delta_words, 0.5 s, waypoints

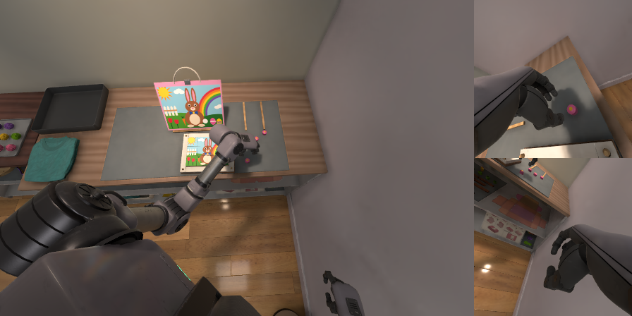R 314 733 -199, 0 100 1, 17 -1 99, 13, tips 16 27 109, 23 66 109, 5 44 74, -11 40 66, -27 38 59. L 50 752 318, 1 100 0, -96 0 -28, 37, tips 15 -21 124, 23 -73 125, 5 -72 126, -11 -40 66, -27 -38 59. Base. Head 41 69. Camera 828, 0 93 36, 100 0 0

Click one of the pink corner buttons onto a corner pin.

R right 0 tipaway 0 open 1t500500500i500500500m500500500r500500500l500500500 L down 54 near 15 tipaway 0 close 4t499498500i500502500m500502500r500500500l500500500 E499500
